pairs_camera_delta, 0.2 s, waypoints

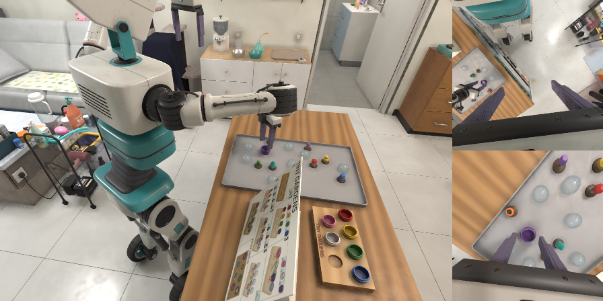R 188 -38 1180, 0 78 63, 38 58 -72, 61. L -158 -475 1082, 0 78 63, -77 -40 50, 128. Base. Camera 781, 0 -78 -63

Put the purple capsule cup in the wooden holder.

R: position x=+1 y=+7 z=+5 | L: position x=+0 y=+0 z=+0 | base forward=+0 left=+0 turn_left=+0.0
